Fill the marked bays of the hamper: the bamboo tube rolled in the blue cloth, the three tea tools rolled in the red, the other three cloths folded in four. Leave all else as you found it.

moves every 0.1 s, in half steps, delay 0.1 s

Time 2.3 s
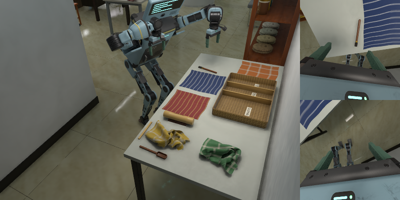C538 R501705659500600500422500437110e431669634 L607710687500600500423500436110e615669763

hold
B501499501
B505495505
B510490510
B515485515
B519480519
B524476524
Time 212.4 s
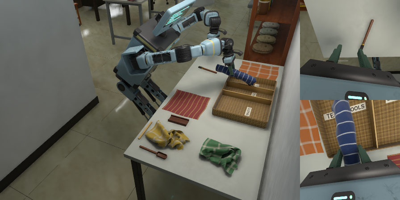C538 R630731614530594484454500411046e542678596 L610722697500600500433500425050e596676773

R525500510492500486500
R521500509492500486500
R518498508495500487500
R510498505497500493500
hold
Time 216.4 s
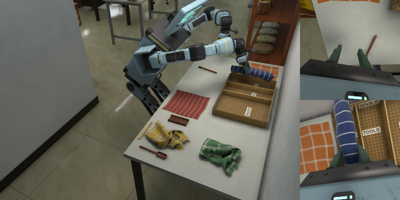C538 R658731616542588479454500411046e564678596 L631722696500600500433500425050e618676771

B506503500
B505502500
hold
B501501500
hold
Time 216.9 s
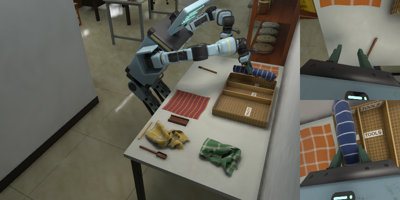C538 R661731615542588479454500411046e567678596 L634722696500600500433500425050e620676771

hold
hold
hold
hold
hold
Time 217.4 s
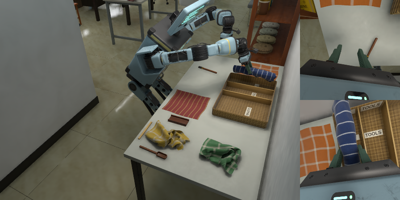C538 R661731616542588479454500411046e567678596 L634722696500600500433500425050e620676772

hold
hold
R493504494
R489508487
R487512484
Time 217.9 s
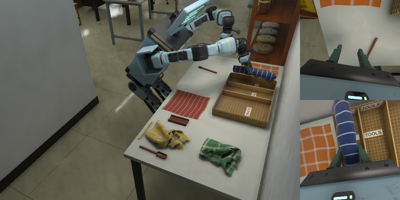C538 R660731615542588479454500411046e566678594 L634722696500600500433500425050e620676772

R487518484
R488526485
R489532489499500498500
R493536494
R498538501
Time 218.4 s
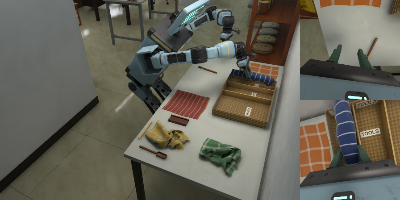C538 R657738611543588478454500411046e565681588 L634722696500600500433500425050e620676772

R501534504
R503530507
R505524507497502499500e508504514
R505518507e504504511
R504514509499500498500e505506507
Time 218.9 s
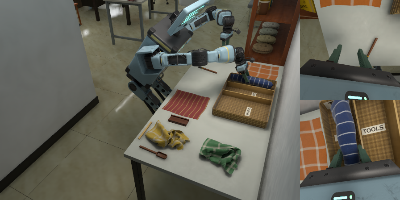C538 R657746612543588477453500411046e566684590 L634722696500600500433500425050e620676771

R504514509
R505512509
R504516509
R506512510
R505512509
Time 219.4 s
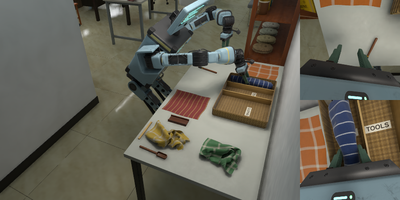C538 R659750615543587478454500411046e568687592 L634722696500600500433500425050e620676772

R504512509
R503512507
R502508506
R503504503
R501502502
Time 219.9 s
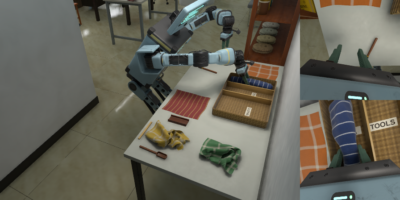C538 R659753617543587478454500411046e569689594 L634722696500600500433500425050e620676772

R501504502
hold
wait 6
R500502500
R500504500500500500510
R500504500500500500506
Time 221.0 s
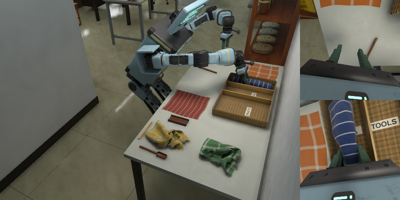C538 R660754617543587478454500411046e569689594 L634722696500600500433500425050e620676772

hold
hold
R500500500500500500510
hold
hold
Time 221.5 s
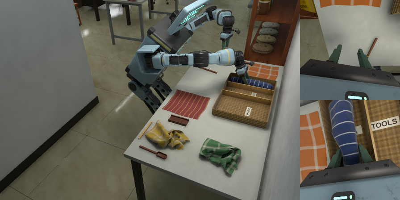C538 R660755617543587478454500411060e569689594 L634722696500600500433500425050e620676772

hold
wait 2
R493484503
R487468505
R484456504
R482458505e490468491
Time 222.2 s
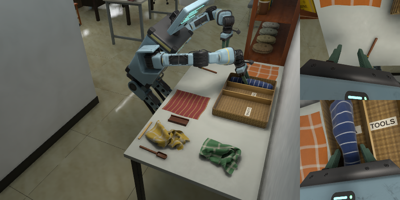C538 R658750618543587478454500411062e568686593 L634722696500600500433500425050e620676772

R478458500e487462488
R475458497
R471456492
R464460490501500502500
R458462486501498502500
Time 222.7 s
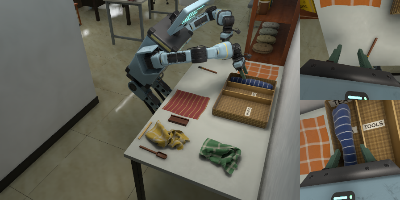C538 R651739617543587478454500411062e563677587 L634722696500600500433500425050e620676772

R452464482500492504500
R448468477498484507500
R443472475497476510500e454476449
R437476471497472510500e449476447
R434478468498470511500
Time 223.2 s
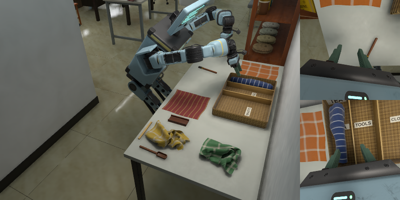C538 R638730611542589482467497406062e551670574 L634722696500600500433500425050e620676772

R431482465498470511500
R430486463495472510496
R425488462495472510500
R425490461496472512500e434498451
R422494459498472511500e431500454
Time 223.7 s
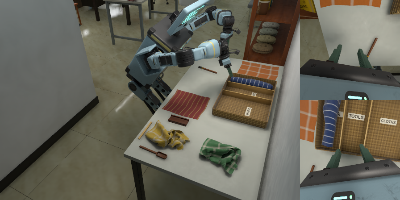C538 R619725602537592490494492401058e535669559 L634722696500600500433500425050e620676772

R424496459498472511496
R424498459498470511500e432526453
R424498459498470511497e434532457
R424502459495472510500e434530463
R426502460495472510500e435522472
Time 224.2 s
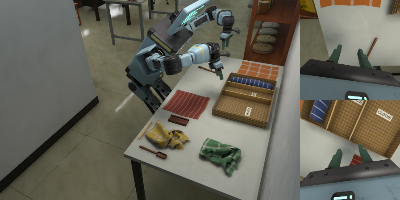C538 R598724590530595497521490403051e516674548 L634722696500600500433500425050e620676772

R429502461496472512500e435518476
R432502462498472511496e437516482
R437504464497472510500
R439504466497472510497
R443504469498470511500
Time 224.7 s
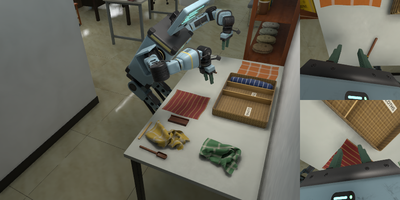C538 R580725580522598500547490412044e499680543 L634722696500600500433500425050e620676772

R445506468496470512500
R446506472495472510500
R449506473495472510496
R453504473497472510500
R456506474497470510497
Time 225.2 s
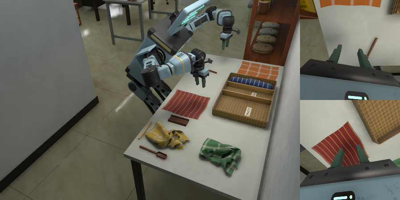C538 R565726572512599502569493428040e488685541 L634722696500600500433500425050e620676772

R459506477497470510500
R462506478496472512500
R462504478496472512500
R466504479497474510500
R478502487498484505500
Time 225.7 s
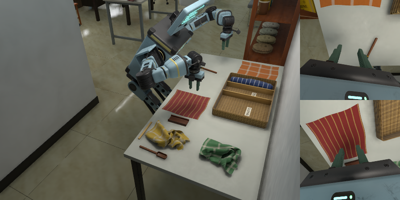C538 R554727566502600501586499449037e481688541 L634722696500600500433500425050e620676772

R492502497499494503497
hold
hold
hold
hold
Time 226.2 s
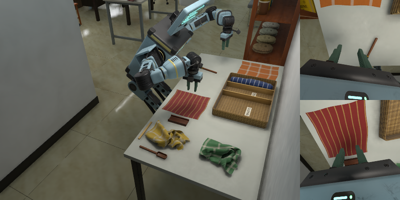C538 R552728565500600500589500454034e481688541 L634722696500600500433500425050e620676772

B500499500
B498497500
B496493500
B495488500
B494484500
B492481500
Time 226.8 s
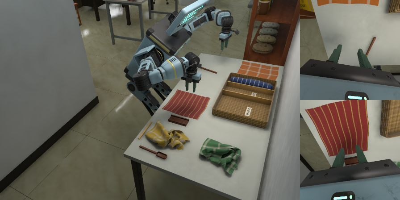C538 R549728562500600500589500454034e477688538 L630722693500600500433500425050e616676768

B490477500
B488474500
B487471500
B486469500
B486467500
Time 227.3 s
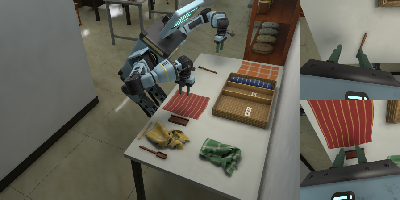C538 R536728552500600500589500454034e465688528 L618722683500600500433500425050e604676759

B485465500
B484463500
B483461500
B483461500
B483461500
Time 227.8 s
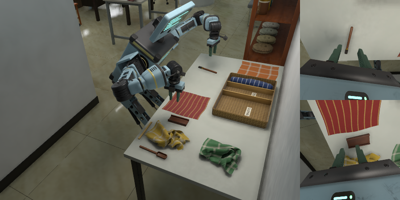C538 R519728538500600500589500454034e448688514 L601722669500600500433500425050e587676745

B483462500
B483462500
B483463500
B484464500
B485465500
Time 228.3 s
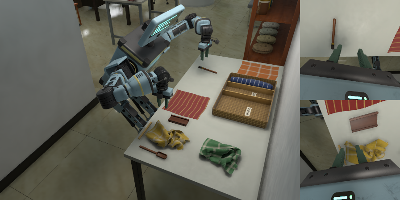C538 R502728525500600500589500454034e431688501 L584722656500600500433500425050e570676731

B486468500
B487471500
B488474500
B490476500
B491479500
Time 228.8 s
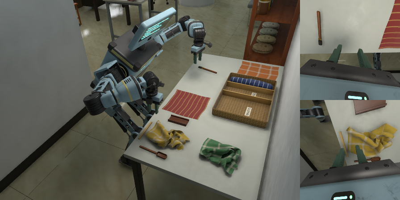C538 R489728514500600500589500454034e417688490 L571722645500600500433500425050e557676721

B493483500
B494487500
B496492500
B498496500
hold
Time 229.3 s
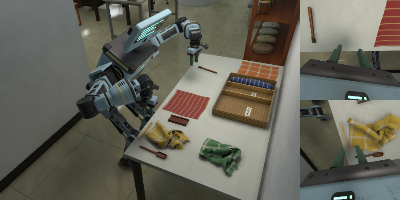C538 R484728510500600500589500454034e412688486 L565722641500600500433500425050e551676716

hold
hold
hold
hold
R500500489500486500500 L508502510
R503500480500472500500 L516504519
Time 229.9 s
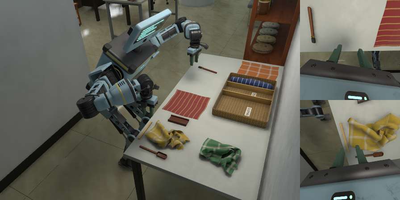C538 R484728510500600500589500455034e412688486 L566722641500600500433500425050e551677717

R502502473500466500500 L520504524
R504502473500466500500 L520504524500500500497
R503502469499466498500 L521506526
R504502466499466498500 L524508529500500500497
R503502464500466500500 L525508531
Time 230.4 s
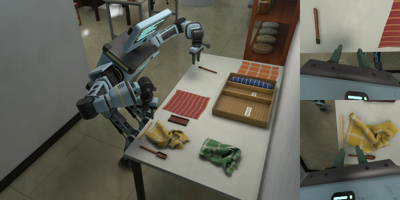C538 R485728502500600500599500484034e411690486 L571723648500600500433500425046e550680722

R504504462500466500500 L526508535
R506506459499466498500 L530510538
R507506457499466498500 L532512539
R507508452500468500500 L533514541500500500497e488508520
R507510452500468500500 L536514542
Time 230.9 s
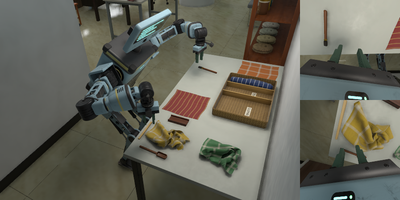C538 R486729491500600501599500516034e411692486 L579726657500600500433500425043e547684727

R507512452497466499500 L536516542
R507514452497466499500e504496500 L536520542
R507516452500466500500 L533522541
R509518456500466500500 L532526539502500499497
R508524460499466498500 L532528537
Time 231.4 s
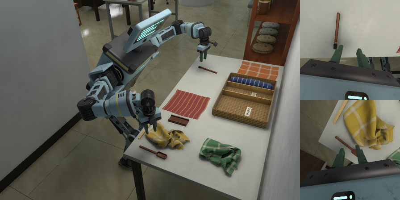C538 R488733478499600501589500545034e413692485 L588731668500600500433499425040e545688732

R508528465499466498500 L528530534
R505530470499466498500 L524532529
R506532476497466499500 L520532524
R504532481498466501500 L516534519
R503532486500466500500 L513534516500500500497
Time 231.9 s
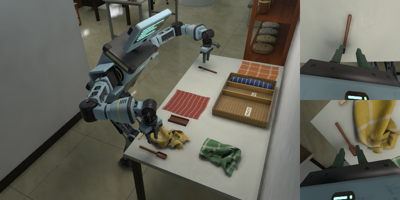C538 R490741470500600500571500571034e414694485 L595740676500600500433500425040e544691734

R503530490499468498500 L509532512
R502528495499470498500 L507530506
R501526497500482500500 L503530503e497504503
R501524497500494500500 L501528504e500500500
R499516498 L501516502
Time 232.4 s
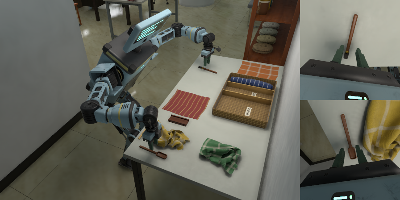C538 R490749468500600500552500585034e415696485 L597748679500600500433500425037e543693734

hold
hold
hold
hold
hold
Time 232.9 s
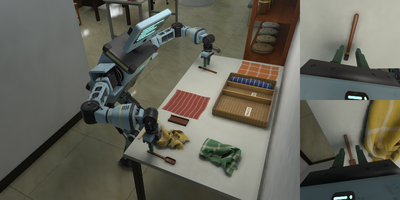C538 R490750468500600500552500586034e415696485 L597750679500600500433500425037e543693734

hold
hold
R509500495 L500508500
R518500486 L500516500
R525500482e529492497 L501522502
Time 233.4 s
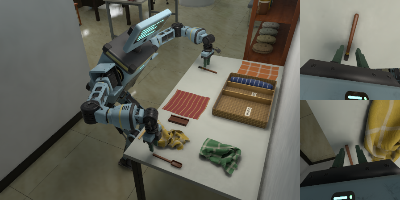C538 R491750467500600500552500585034e417696485 L597751679500600500433500425037e543693734

R526500479e532490498 L501526502
R531502475e536494499 L503528501
R534504472e541498501 L501528502
R534506472e543496500 L501522502
R535506474 L500516500
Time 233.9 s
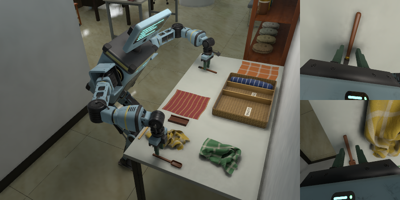C538 R499751461500600501552499585034e427694485 L597757679500600500433500426037e544695734

R531508475 L500510500
R528512478
R521514483
R516514487
hold
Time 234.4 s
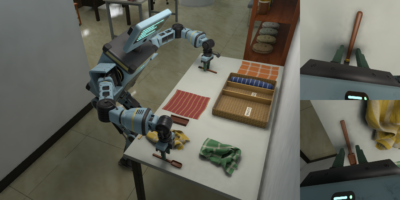C538 R506754455500600501552499586034e436695486 L597759679500600500433500425037e544695734

R504502499
hold
R500500500
R500502500498500501497 L500500500500498500496
R501510497
R501518497500500500500 L500500500500500500496
